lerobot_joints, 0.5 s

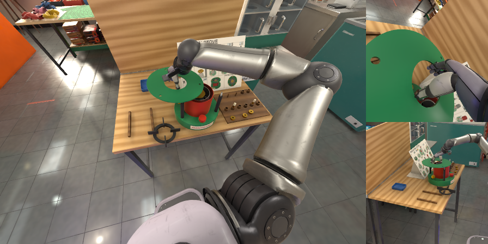R joints 133 53 58 105 -92 -60 45, 540 -163 210, 0 -3 -100, 99 12 0, 72, tips 13 4 107, 17 89 104, 3 89 106, -11 91 102. Torso joints 707. Base. Head -22 55. Camera 118 -29 561, 53 -21 -82, -38 -93 0
{"j1.pos": 132.6, "j2.pos": 53.0, "j3.pos": 58.0, "j4.pos": 105.3, "j5.pos": -91.9, "j6.pos": -60.4, "j7.pos": 44.6, "grip.pos": 90, "thumb_x.pos": 13.3, "thumb_y.pos": 4.1, "thumb_z.pos": 106.8, "index_x.pos": 17.5, "index_y.pos": 89.2, "index_z.pos": 104.1, "middle_x.pos": 3.1, "middle_y.pos": 89.0, "middle_z.pos": 105.7, "ring_x.pos": -10.9, "ring_y.pos": 90.5, "ring_z.pos": 101.9, "t1.pos": 707.1, "forward.pos": 0.0, "left.pos": 0.0, "turn_left.pos": 0.0, "pan.pos": -22.1, "tilt.pos": 55.1}

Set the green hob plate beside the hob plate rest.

{"j1.pos": 119.6, "j2.pos": 32.4, "j3.pos": 63.2, "j4.pos": 92.9, "j5.pos": -89.2, "j6.pos": -49.4, "j7.pos": 35.8, "grip.pos": 100, "thumb_x.pos": 17.9, "thumb_y.pos": -34.3, "thumb_z.pos": 89.5, "index_x.pos": 17.4, "index_y.pos": 89.6, "index_z.pos": 104.5, "middle_x.pos": 1.6, "middle_y.pos": 117.4, "middle_z.pos": 91.8, "ring_x.pos": -15.0, "ring_y.pos": 99.5, "ring_z.pos": 98.9, "t1.pos": 707.2, "forward.pos": 0.0, "left.pos": 0.0, "turn_left.pos": 0.0, "pan.pos": -22.0, "tilt.pos": 55.1}
